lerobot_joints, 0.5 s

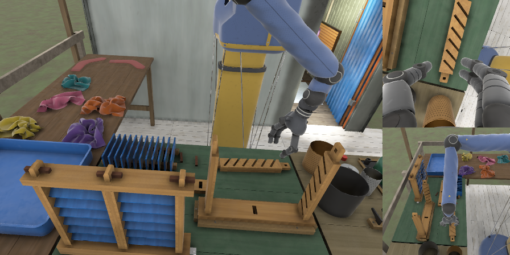R joints 95 -2 -127 95 -66 4 -8, 653 68 956, -1 -24 -97, -97 -22 7, 66, tips 0 -45 176, 15 43 178, -15 43 178. Torso joints 929. Base. Camera 1442 -305 1613, -81 -2 -59, -5 100 4
{"j1.pos": 95.4, "j2.pos": -2.1, "j3.pos": -127.3, "j4.pos": 94.8, "j5.pos": -66.3, "j6.pos": 4.2, "j7.pos": -8.2, "grip.pos": 43, "thumb_x.pos": 0.0, "thumb_y.pos": -45.1, "thumb_z.pos": 176.2, "index_x.pos": 15.2, "index_y.pos": 43.2, "index_z.pos": 178.3, "middle_x.pos": -15.2, "middle_y.pos": 43.1, "middle_z.pos": 177.7, "t1.pos": 928.6, "forward.pos": 0.0, "left.pos": 0.0, "turn_left.pos": 0.0}

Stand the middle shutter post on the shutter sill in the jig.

{"j1.pos": 88.1, "j2.pos": -2.7, "j3.pos": -128.7, "j4.pos": 91.1, "j5.pos": -66.1, "j6.pos": -1.9, "j7.pos": -9.9, "grip.pos": 44, "thumb_x.pos": 0.0, "thumb_y.pos": -45.4, "thumb_z.pos": 176.2, "index_x.pos": 15.2, "index_y.pos": 43.2, "index_z.pos": 178.4, "middle_x.pos": -15.2, "middle_y.pos": 43.4, "middle_z.pos": 177.7, "t1.pos": 927.4, "forward.pos": 0.0, "left.pos": -0.1, "turn_left.pos": 0.0}
